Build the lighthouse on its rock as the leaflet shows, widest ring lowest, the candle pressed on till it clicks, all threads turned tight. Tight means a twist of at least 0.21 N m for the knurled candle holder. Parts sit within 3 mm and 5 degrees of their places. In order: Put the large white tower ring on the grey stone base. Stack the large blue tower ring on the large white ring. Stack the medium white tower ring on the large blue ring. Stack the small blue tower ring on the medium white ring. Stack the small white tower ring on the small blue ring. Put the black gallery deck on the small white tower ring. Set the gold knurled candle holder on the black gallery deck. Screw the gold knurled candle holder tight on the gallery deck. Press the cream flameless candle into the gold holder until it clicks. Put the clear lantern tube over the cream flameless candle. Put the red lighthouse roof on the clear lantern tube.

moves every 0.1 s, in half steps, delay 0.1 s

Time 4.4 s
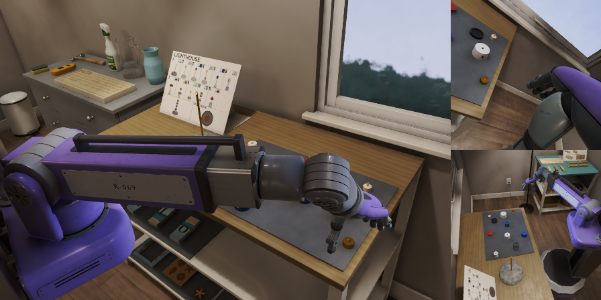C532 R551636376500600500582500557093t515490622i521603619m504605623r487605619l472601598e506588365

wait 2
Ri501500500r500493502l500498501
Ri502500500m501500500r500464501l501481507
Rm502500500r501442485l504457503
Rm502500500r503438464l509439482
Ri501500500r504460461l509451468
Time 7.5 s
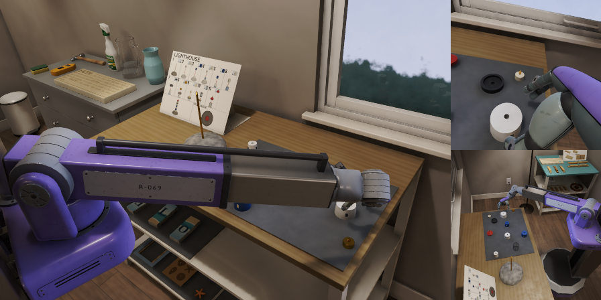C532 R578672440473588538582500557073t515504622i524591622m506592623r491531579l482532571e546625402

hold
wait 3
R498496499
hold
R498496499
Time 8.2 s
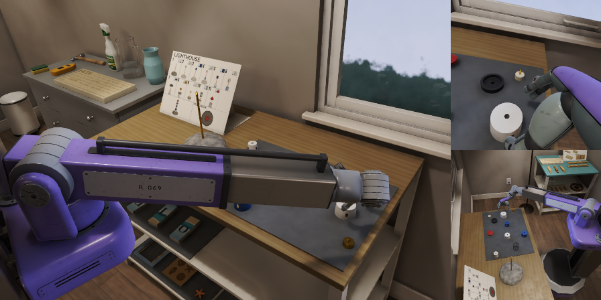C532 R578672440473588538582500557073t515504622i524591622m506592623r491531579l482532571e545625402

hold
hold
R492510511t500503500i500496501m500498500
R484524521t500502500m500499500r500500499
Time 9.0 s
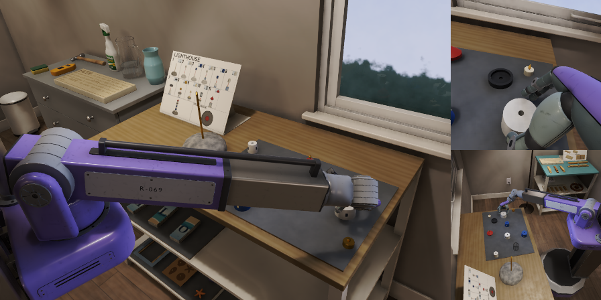C532 R574680445473588538582500557063t515509622i524586623m506589623r491531578l482532570e542631406

R498510499t500501500i500499500m500498500r499500500l501500501
R498502499t500495500i500503500m500501500r500500501
Rt499490500m500504500
Rt500494500
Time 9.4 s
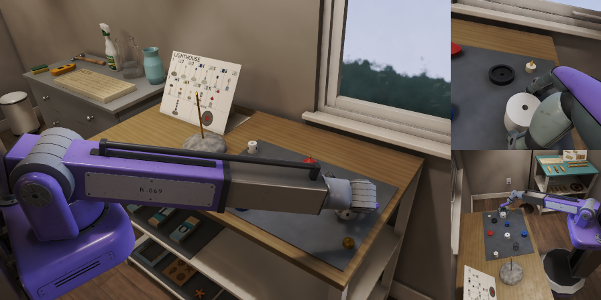C532 R574683445473588538582500557061t515510622i524586623m506586623r491531578l482532570e542634406

Rt500501500i500499500m500498500
Rt500504500i500498500m500495500r500500499
Rt500505500i500497500
Rt500504500i500497500m500495500
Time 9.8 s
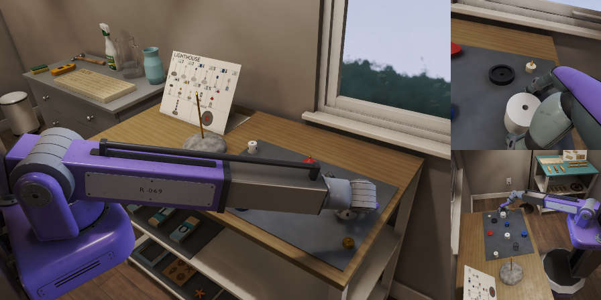C532 R574683445473588538582500557061t515509622i524586623m506585623r491531578l482532571e542634406

Ri500496500m500495500
Rt500502500i500496500m500495500
Rt500499500m501500500
Rt500498500i500497500m500501500
Ri500497500
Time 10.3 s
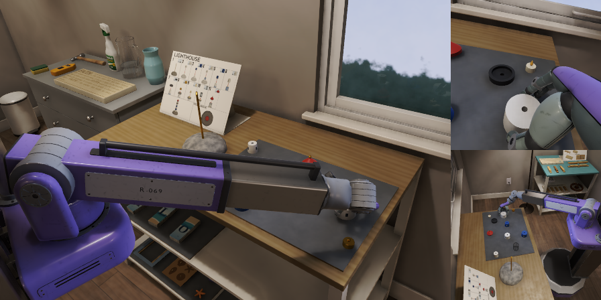C532 R574683445473588538582500557055t515511622i524581623m506581623r491531578l482532571e542634406

Ri500497500
Rt500499500i500497500
Ri500496500
Ri500496500
Rt500505500i500498500m500498500
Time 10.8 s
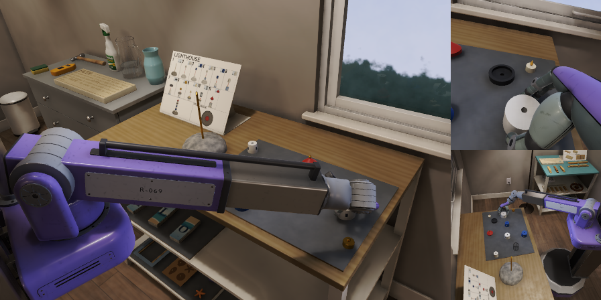C532 R574683445473588538582500557056t515509622i524578623m506582623r491531578l482532571e542634406

Rt500511499i500497500m500495499r500499496l501500497
Rt501516498i499494500m500493499l502499496
Ri499493499m500494499r500499496
Rt501515498i499489499m500492499r500499496l502499496
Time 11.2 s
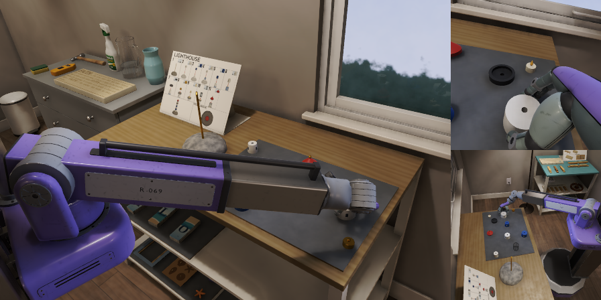C532 R574683445473588538582500557051t515513622i524578623m506580623r492531576l483531567e542634406

Rr500499496l501499496
Rr500499496l501499496
Rr500499496l501499496
R497496501r500499496l501500497
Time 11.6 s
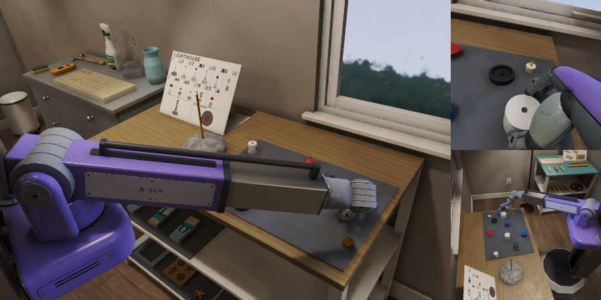C532 R574683445473588538582500557050t515512622i524577623m506579623r492529572l483530563e542633406

R492484507
R482470518t501516497r500499496l500500498
R464458535500498500500
R448452552r500500496l500501498
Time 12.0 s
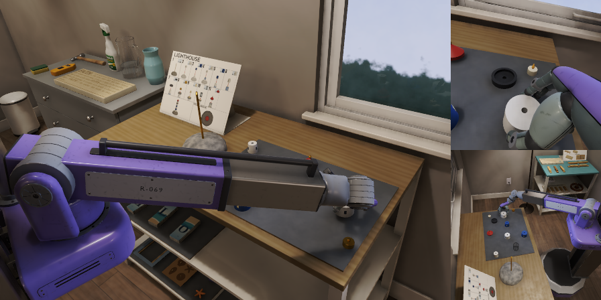C532 R571679448473588538582500557050t515512622i524577623m506579623r492528568l483530559e538629410

R437450564500498500500
R432450570502496501500
R430450569r500500497l501501499
R430452569502496501500
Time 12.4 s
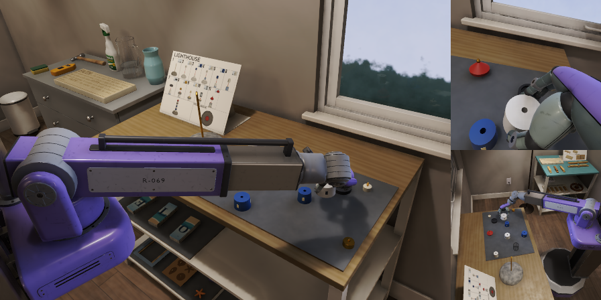C532 R558668462472588538581500559050t515513622i524577623m506579623r492529566l483531557e525620421

R429454571
R432454570500496500500
R429454571
R432454570502498501500
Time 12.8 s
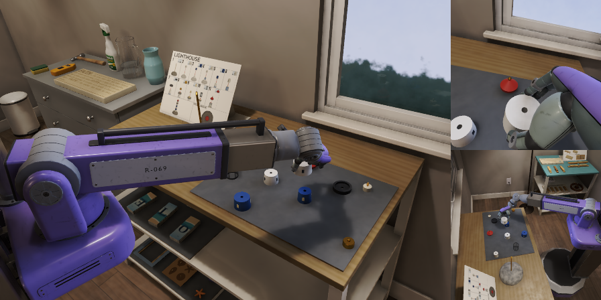C532 R543659477472589536580500561050t515513622i524577623m506579623r492528564l483531556e512611434

R430454569502496501500
R430454569
R428454569
R429454567502496501500
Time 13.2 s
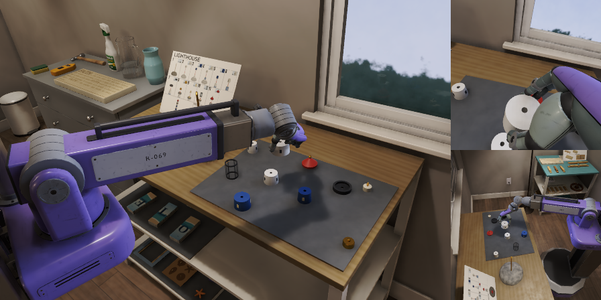C532 R528649493471589536579500562050t515513622i524577623m506579623r492528564l483531556e499604445

R426454568
R428454569
R427454566502498501500
R428454564502496501500
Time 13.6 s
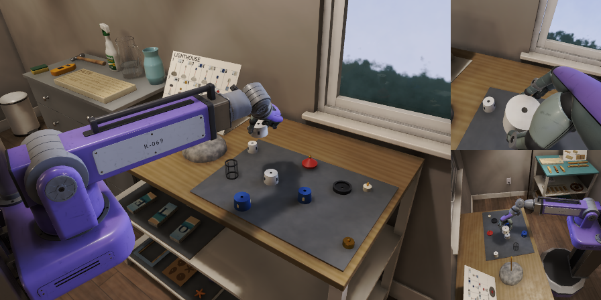C532 R515641506470589536578500563050t515513622i524577623m506579623r492528564l483531556e489598454

R426454565502496501500
R426454563502496501500
R425454562
R424454560502498501500
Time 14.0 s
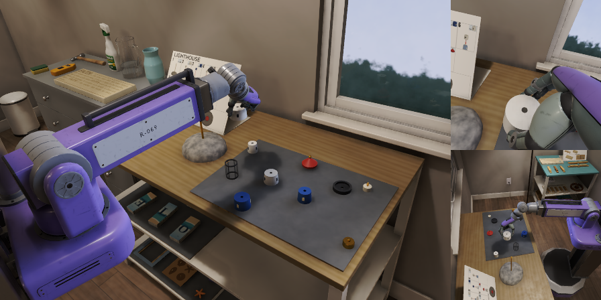C532 R497630522470589535576500565050t515513622i524577623m506579623r492528564l483531556e473588467

R425456558502496501500
R428458555
R439464547
R449470537502498501500
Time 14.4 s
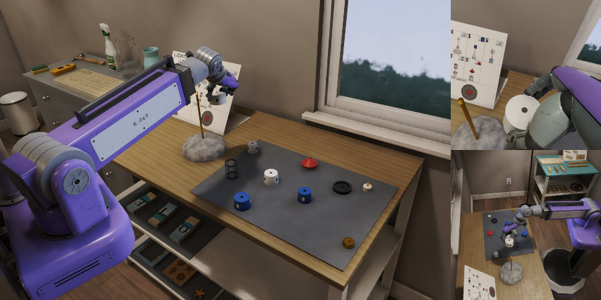C532 R481622534469589535575500566050t515513622i524577623m506579623r492528564l483531556e462582477

R461478527
R473486517
R486492509
hold
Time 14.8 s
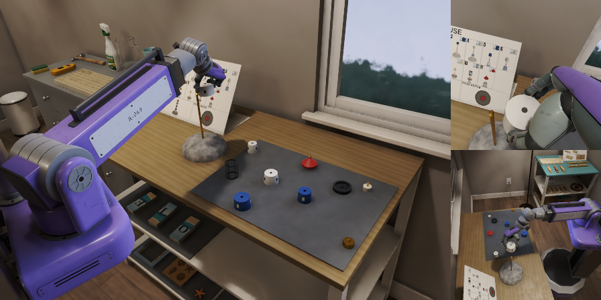C532 R474618540469588535574500567050t515513622i524577623m506579623r492528564l483531556e457579481

hold
Rt502516497
hold
hold
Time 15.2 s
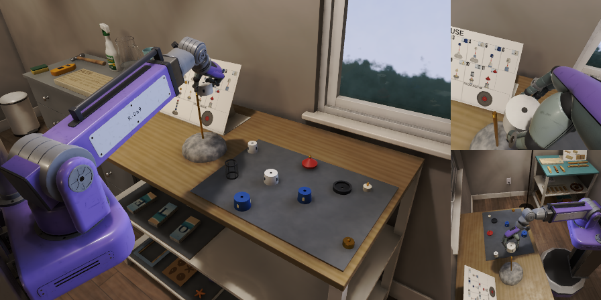C532 R473618540468588535574500567050t516513622i524577623m506579623r492528564l483531556e457579481

R502498496
hold
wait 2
R495498502
R488498510
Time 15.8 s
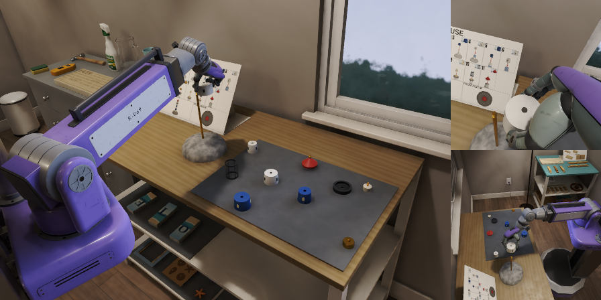C532 R474618540468588535574500567050t516513622i524577623m506579623r492528564l483531556e457579481

R482498518498500499500
R477498526
R474500529
R474502529498498499500
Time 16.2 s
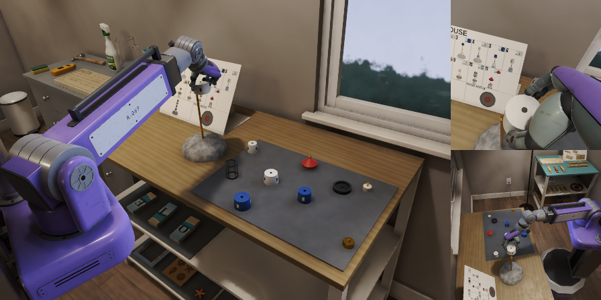C532 R470618544469589534574500567050t516513622i524577623m506579623r492528564l483531556e455579485

R480502521
R485504515
R493506505
R497506501
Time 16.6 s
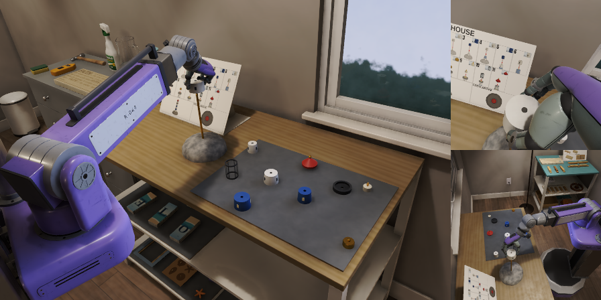C532 R465619550469589533574501568050t516513622i524577623m506579623r492528564l483531556e451580490

R499506497
R500508496
R502508496
R501508498
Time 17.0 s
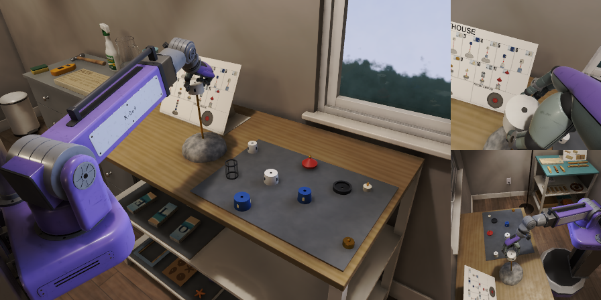C532 R465621550469589533574501568050t516513622i524577623m506579623r492528564l483531556e451582490

hold
hold
hold
R502516496
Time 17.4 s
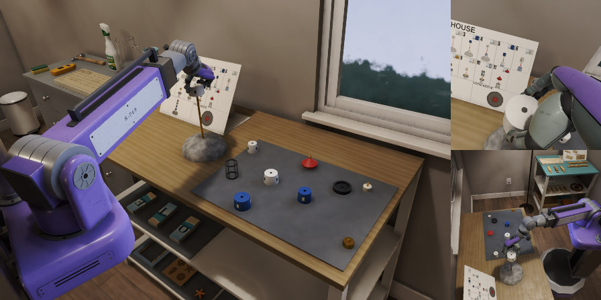C532 R465622550469589533574501568050t516513622i524577623m506579623r492528564l483531556e451582490

R502538496
R499560497
R499574497
R499582497
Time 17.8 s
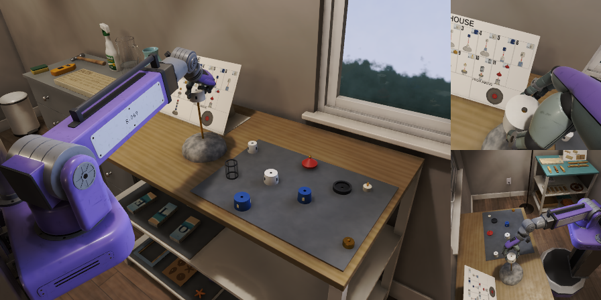C532 R465630550469589533574501568050t516513622i524577623m506579623r492528564l483531556e451588490

R502582496
R501580498
R501582498
R499582497
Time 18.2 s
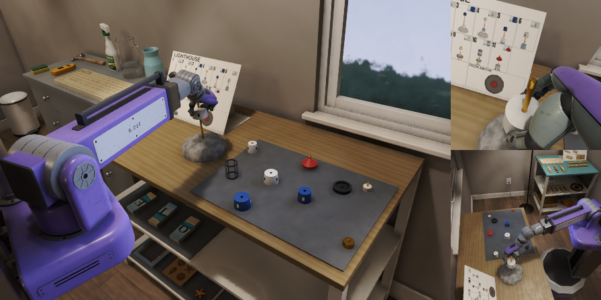C532 R465648550469589533574501568050t516513622i524577623m506579623r492528564l483531556e451603490

R500580496
R500566496
R501554498
R501534498
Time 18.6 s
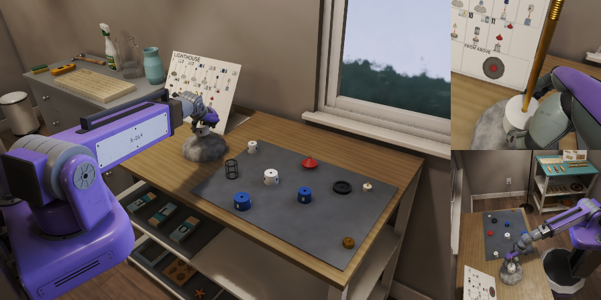C532 R465666550469589533574501568050t516513622i524577623m506579623r492528564l483531556e451619490

R499518497
R499508497
hold
hold
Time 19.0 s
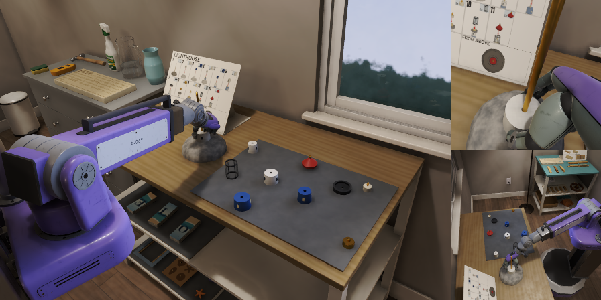C532 R465670550469589533574501568050t516513622i524577623m506579623r492528564l483531556e451621490

R501498498t500508499i499495499m500496499
Rt499500500i499500500m499500500r500500499
Rt500499500i500501500m500501500r500500501
Rm500501500r499500500
Rt500499500i500501500r500500499
Rt500499500i500501500m500501500r500500499
Rt500498500i500502500m500502500
R501496498t500494499i500506500m500506500r500500503l500500502
R503496495t499493499i500511499m500508500r499501506l499500508
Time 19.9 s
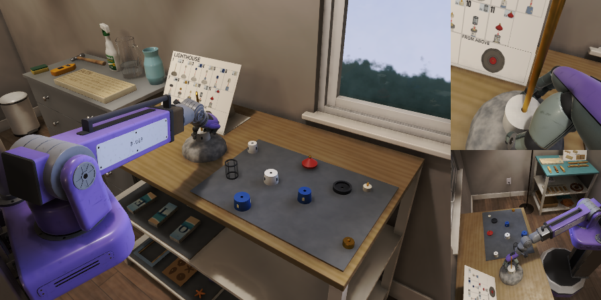C532 R465670550469589533574501568056t516509623i524580623m506582623r492528564l483531556e451621490

R508494489t499494499i500511499m500508500l500500506
R515490481t499498500i500507499r499502509l499500507
R529486466500496500500i500502500m500503500
R544486446500490500500t500501500r500502506l500500506
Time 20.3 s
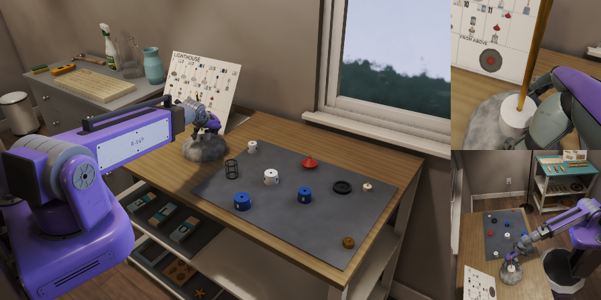C532 R467669547469589533573501568073t515503622i524591622m506590623r492530573l482531564e454620487

R558488429500486500500l500501506
R563490418502482501500r500501502
R564492412502482501500
R561494410500482500500
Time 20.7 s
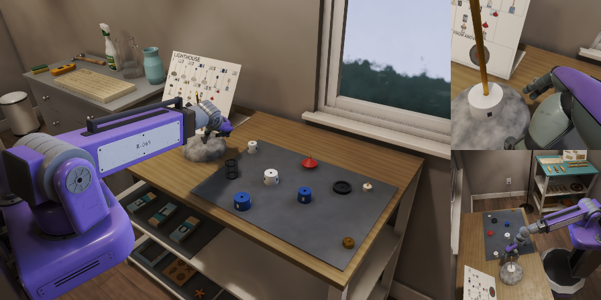C532 R478667534466589530567501574072t515504622i524591623m506591623r492531578l482532569e464618477

R554494409500482500500
R552494405500482500500
R548496403500482500500
R544498399497484501500
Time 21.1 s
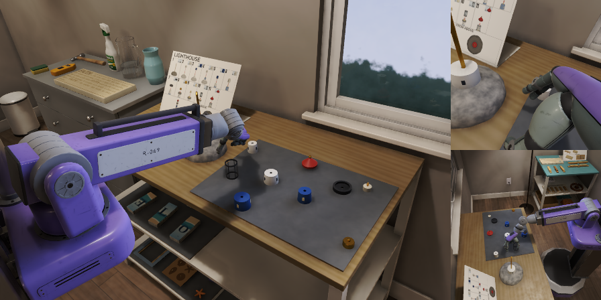C532 R490666515462589527557500582072t515504622i524591623m506591623r491532578l482532570e477618461

R538500398497484501500
R534502396497484501500
R529504398499484502500
R525508396499484502500
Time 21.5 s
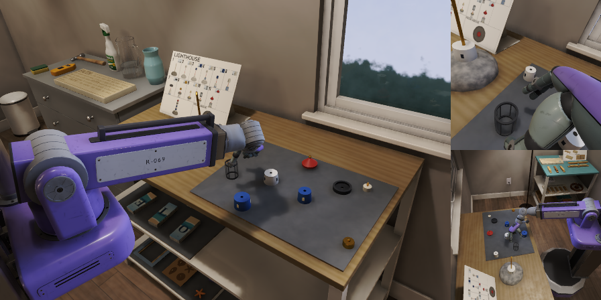C532 R498666493459588522547500588072t515504622i524591623m506591623r491532578l482532570e487618444

R521512398498484499500
R519516404497484501500
R515518415497486501500
R510518433497490501500
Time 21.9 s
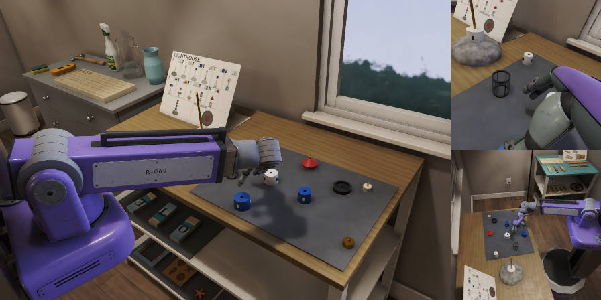C532 R503669470456588517535499594072t515504622i524591623m506591623r491532578l482532570e495621425

R504518453497492501500
R503516468
R502510483
hold
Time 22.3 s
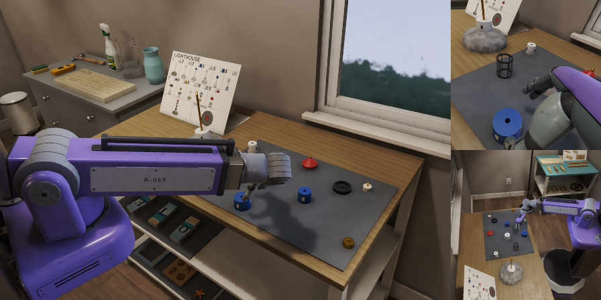C532 R504672461455588515531499595072t515504622i524591623m506591623r491532578l482532570e497623420

hold
hold
R498498499500498500500
R497502501t500501500i500498500m500499500
R489512503t500504500i500495500m500495500
